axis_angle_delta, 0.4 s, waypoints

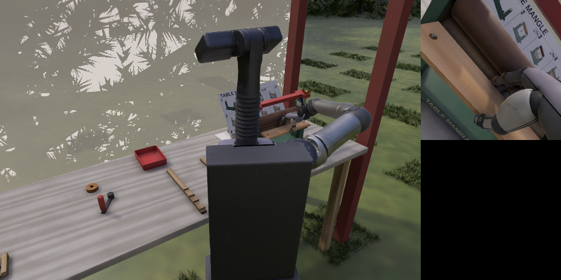R 591 -286 138, 11 12 -99, 84 52 15, 49, tips 9 23 104, 18 85 105, 3 84 106, -12 83 103. Base. Camera -669 113 771, 88 -1 -47, -3 -100 -3

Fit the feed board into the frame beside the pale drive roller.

position: -0.1 -0.1 -0.1; rotation: 0.20 0.97 0.13 0.3; gripper: 5.4; thumb: 0.5 -0.9 -0.1; index: 0.0 0.3 -0.1; middle: 0.0 0.4 0.0; ring: 0.0 0.3 0.0
base: 0.0 0.0 0.0
